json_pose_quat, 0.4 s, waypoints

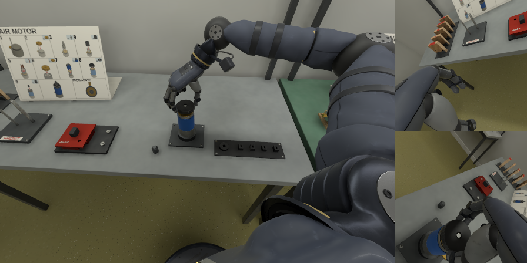R 498 -224 158, 0 -1 -100, 22 98 -1, 53, tips 15 11 124, 24 79 125, 7 79 125, -11 43 56, -22 42 51. L 435 431 222, 0 -1 -100, -100 0 0, 56, tips 15 -11 124, 24 -82 126, 7 -82 125, -10 -41 66, -21 -39 59. Base. Head -31 50. Camera 116 -40 528, 55 -33 -76, -52 -86 0
{"right": {"position": [0.498, -0.224, 0.158], "rotation": [0.003, 0.110, 0.994, -0.004], "gripper": 0.053, "thumb": [0.015, 0.011, 0.124], "index": [0.024, 0.079, 0.125], "middle": [0.007, 0.079, 0.125], "ring": [-0.011, 0.043, 0.056], "little": [-0.022, 0.042, 0.051]}, "left": {"position": [0.435, 0.431, 0.222], "rotation": [0.003, 0.709, -0.706, 0.003], "gripper": 0.056, "thumb": [0.015, -0.011, 0.124], "index": [0.024, -0.082, 0.126], "middle": [0.007, -0.082, 0.125], "ring": [-0.010, -0.041, 0.066], "little": [-0.021, -0.039, 0.059]}, "base": [0.000, 0.000, 0.000], "head": [-0.545, 0.870]}

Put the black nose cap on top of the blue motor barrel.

{"right": {"position": [0.499, -0.224, 0.155], "rotation": [0.003, 0.003, 1.000, -0.004], "gripper": 0.038, "thumb": [0.016, 0.035, 0.120], "index": [0.023, 0.067, 0.124], "middle": [0.006, 0.069, 0.123], "little": [-0.022, 0.041, 0.051]}}
